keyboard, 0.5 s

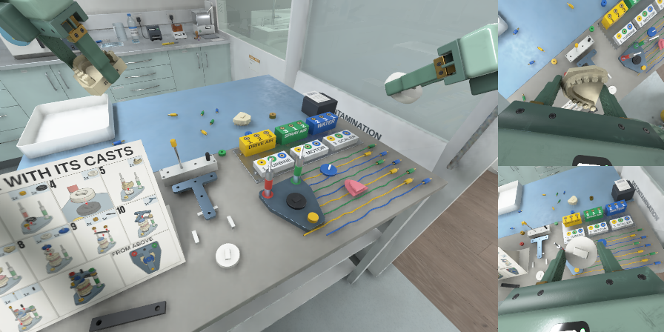R 260 132 347, -32 65 69, 90 0 43, 58. L -262 120 375, 16 93 34, 90 1 -43, 70. Base. Head 0 42. Camera 515, 0 67 74, 100 0 0

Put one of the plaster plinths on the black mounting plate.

R> x10 L> x10 B 43 -45 1.6
